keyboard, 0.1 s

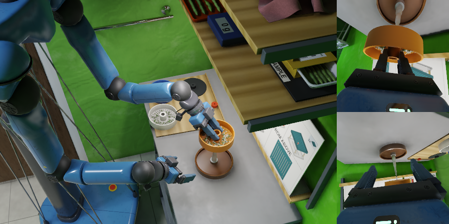R 8 1123 735, 58 66 49, -65 0 76, 94. L 143 1052 843, 60 74 -31, 46 0 89, 30. Base. Camera 1258, -3 74 67, 100 4 0

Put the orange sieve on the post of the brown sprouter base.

L> f13 x29
